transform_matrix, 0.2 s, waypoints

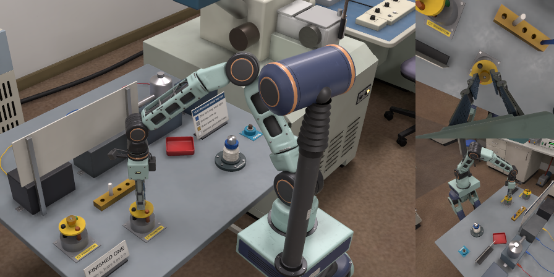R 429 267 116, 0 0 -100, 77 -63 0, 32. Base. Camera -646 999 1317, 58 -55 -59, -67 -74 3
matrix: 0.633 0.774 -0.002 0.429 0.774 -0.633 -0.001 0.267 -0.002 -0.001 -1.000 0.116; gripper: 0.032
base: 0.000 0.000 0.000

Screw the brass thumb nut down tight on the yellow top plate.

matrix: 0.606 0.795 0.001 0.429 0.795 -0.606 -0.003 0.267 -0.001 0.003 -1.000 0.116; gripper: 0.022
